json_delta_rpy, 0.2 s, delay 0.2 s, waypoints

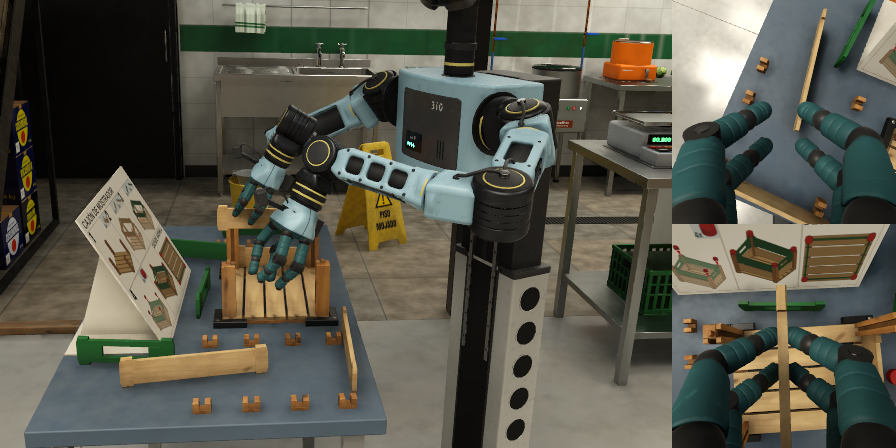R 451 -184 203, 44 -22 -87, -43 -90 1, 1, tips 19 -9 128, 19 8 129, -19 9 129, -19 -9 129. L 542 150 201, 50 -1 -87, -1 -100 0, 21, tips 19 19 131, 19 -18 131, -19 -18 131, -19 18 131. Base. Camera 1007 1228 665, -46 -83 -30, -88 48 2

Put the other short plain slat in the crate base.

{"right": {"position": {"x": 4.7, "y": 71.9, "z": -6.6}, "rotation": {"roll": 0.3, "pitch": 0.4, "yaw": 1.7}, "grip": 0.00, "thumb": {"thumb_x": 0.0, "thumb_y": 24.0, "thumb_z": -15.0}, "index": {"index_x": 0.0, "index_y": -36.9, "index_z": -29.8}, "middle": {"middle_x": 0.0, "middle_y": -37.3, "middle_z": -30.8}, "ring": {"ring_x": 0.0, "ring_y": 37.7, "ring_z": -30.7}}, "left": {"position": {"x": 0.4, "y": -0.4, "z": 0.4}, "rotation": {"roll": 0.1, "pitch": 0.5, "yaw": 0.3}, "index": {"index_x": 0.0, "index_y": -0.2, "index_z": -0.6}, "middle": {"middle_x": 0.0, "middle_y": 0.1, "middle_z": -0.9}, "ring": {"ring_x": 0.0, "ring_y": 0.0, "ring_z": -0.3}}, "base": {"forward": -0.1, "left": 0.0, "turn_left": 0.0}}
